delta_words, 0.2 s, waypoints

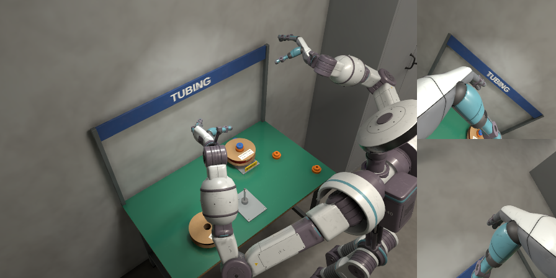R 288 941 1551, -89 31 34, 22 -36 90, 119, tips 21 -14 152, 30 130 154, 6 130 155. L -47 1060 1151, 44 33 83, 89 -10 -44, 119, tips 21 14 152, 30 -130 154, 6 -130 154. Base. Camera 1746, -5 70 71, 100 7 0

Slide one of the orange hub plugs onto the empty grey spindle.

R left 1 up 1 near 1 tipaway 0t500500500 L left 1 near 1 B505466530
